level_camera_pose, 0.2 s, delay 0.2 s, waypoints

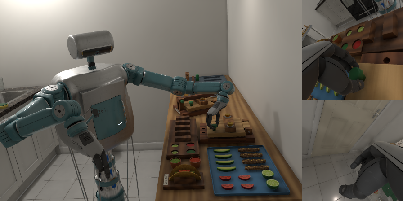R -204 459 745, 13 99 10, 55 1 -84, 29, tips 15 17 124, 15 77 125, 6 43 74. L 282 641 1387, 0 100 -1, 81 0 58, 24, tips 15 -27 124, 24 -67 126, 6 -66 125. Base. Camera 734, -3 31 95, 99 11 0
R449615436513599510555501416029t500500500i500500500m500500500 L570660597500600499581500558024t500500500i500500500m500500500 B500500500

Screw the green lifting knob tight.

R449615436513599509554501416028 L571660597501600500581499558030t499504500i500497500m500496500
